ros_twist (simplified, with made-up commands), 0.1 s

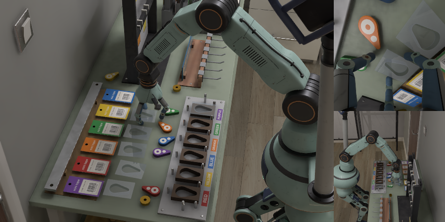R 482 -131 820, 0 0 -100, 100 5 0, 74, tips 0 -44 147, 39 23 147, -40 22 147. Base. Camera 163 1198 2121, 14 -72 -68, -98 -18 0

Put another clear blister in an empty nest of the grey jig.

twist: {linear: {x: -0.016, y: 0.007, z: 0.084}, angular: {x: 0.00, y: 0.00, z: 0.00}}
gripper: {position: 0.073}
thumb: {thumb_x: 0.000, thumb_y: 0.000, thumb_z: 0.000}
index: {index_x: 0.000, index_y: 0.000, index_z: 0.000}
middle: {middle_x: 0.000, middle_y: 0.000, middle_z: 0.000}
cmd_vel: {linear: {x: 0.000, y: 0.000}, angular: {z: 0.00}}
